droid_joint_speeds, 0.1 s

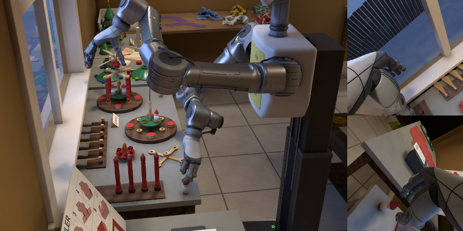R joints 43 16 -81 120 19 -67 5, 398 162 86, 37 3 -93, -9 100 0, 35, tips 14 25 134, 25 76 136, 6 77 136, -11 43 71. L joints 93 39 -59 103 65 -98 79, 675 13 489, 0 0 -100, -100 0 0, 104, tips 9 10 133, 25 -112 135, 6 -113 135, -11 -113 131. Torso joints 775. Base. Camera 468 1440 1015, -2 -89 -47, -100 3 -2

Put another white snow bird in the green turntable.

[-0.07, 0.01, -0.05, -0.10, -0.07, 0.11, -0.04, 0.65, 0.000, 0.000, 0.000, 0.000, 0.000, 0.000, 0.000, 0.000, 0.000, 0.000, 0.000, 0.000, 0.00, 0.00, 0.00, 0.00, 0.00, 0.00, 0.00, 0.00, 0.000, 0.000, 0.000, 0.000, 0.000, 0.000, 0.000, 0.000, 0.000, 0.000, 0.000, 0.000, 0.000, 0.000, 0.000, 0.00]
